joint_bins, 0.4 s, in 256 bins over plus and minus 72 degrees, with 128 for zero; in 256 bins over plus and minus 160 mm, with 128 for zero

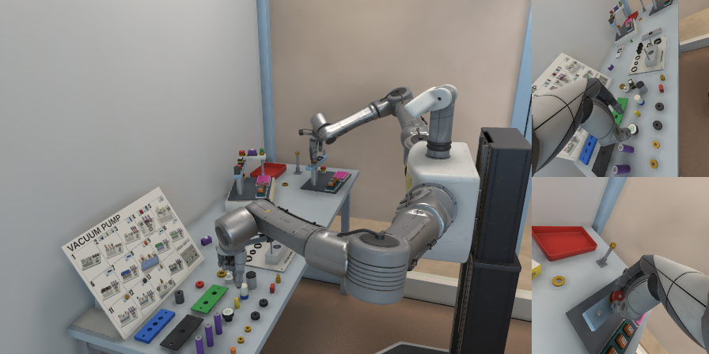R joints 89 100 -104 112 61 -76 112, 553 -632 922, 3 -1 -100, 28 -96 1, 18, tips 16 34 134, 26 66 135, 8 70 136, -11 47 60. L joints 55 97 -51 120 112 -50 -20, 545 377 932, 0 0 -100, -59 81 0, 18, tips 15 -27 134, 17 -75 135, 7 -47 80, -11 -44 71. Torso joints 598. Base. Camera 145 1240 1583, 31 -88 -36, -95 -31 -5

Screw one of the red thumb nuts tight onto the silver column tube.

128 128 128 128 128 128 128 49 126 106 137 130 140 132 129 141 134 128 127 129 128 128 128 128 128 128 128 45 128 128 128 128 128 128 128 128 128 128 128 128 128 128 128 128
